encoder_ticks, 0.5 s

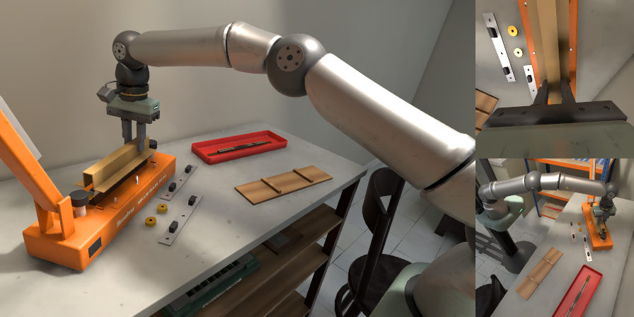R joints -5 64 24 40 -22 79 -101, 736 163 132, 0 0 -100, 85 52 0, 23. Torso joints 546. Base. Camera 107 484 465, 59 -67 -45, -70 -71 13
1987,2778,2321,2503,1799,2943,903,23,546,0,0,2048

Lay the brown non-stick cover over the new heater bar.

1990,2788,2318,2521,1797,2917,907,19,546,0,0,2048
